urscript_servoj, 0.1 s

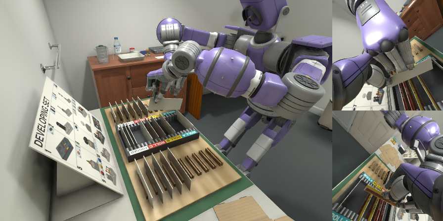R joints 132 35 -91 98 107 -55 -32, 527 0 1056, 26 0 -97, 1 100 1, 3, tips 15 34 124, 16 59 126, 6 44 74, -10 40 66. L joints 115 29 -72 81 98 -62 -38, 604 2 1044, 25 -10 -96, -12 98 -13, 0, tips 15 -41 124, 17 -52 126, 6 -45 63, -10 -43 55. Torso joints 394. Base. Camera 824 536 1348, -38 -76 -52, -90 44 0
servoj([2.3086, 0.6155, -1.5896, 1.7181, 1.8720, -0.9681, -0.5670]) # right
rq_move(248) # right
set_thumb([0.015, 0.034, 0.124]) # right
set_index([0.016, 0.059, 0.126]) # right
set_middle([0.006, 0.044, 0.074]) # right
set_ring([-0.010, 0.040, 0.066]) # right
servoj([2.0142, 0.5123, -1.2511, 1.4172, 1.7178, -1.0764, -0.6678]) # left
rq_move(255) # left
set_thumb([0.015, -0.041, 0.124]) # left
set_index([0.017, -0.052, 0.126]) # left
set_middle([0.006, -0.045, 0.063]) # left
set_ring([-0.010, -0.043, 0.055]) # left
set_torso([0.394])
set_base([0.000, 0.000, 0.0000])

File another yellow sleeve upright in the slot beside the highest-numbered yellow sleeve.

servoj([2.3057, 0.6146, -1.5866, 1.7141, 1.8751, -0.9708, -0.5781]) # right
set_thumb([0.015, 0.035, 0.124]) # right
set_index([0.015, 0.060, 0.126]) # right
servoj([2.0134, 0.5042, -1.2485, 1.4068, 1.7224, -1.0807, -0.6800]) # left
set_thumb([0.018, -0.052, 0.120]) # left
set_index([0.019, -0.041, 0.121]) # left
